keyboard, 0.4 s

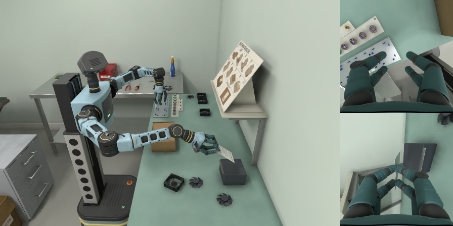R 205 703 888, 88 47 -2, -47 88 1, 0, tips 18 -6 131, 19 5 131, -19 4 130, -19 -7 130. L -88 751 1511, 1 100 1, -49 1 -87, 40, tips 19 28 131, 19 -28 131, -19 -28 132, -19 28 131. Base. Camera 1698, -1 49 87, 100 3 0

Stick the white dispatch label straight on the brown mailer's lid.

R> a62 r7 w47 q1 j2 L> d18 r2 s7 q24 l1 x1
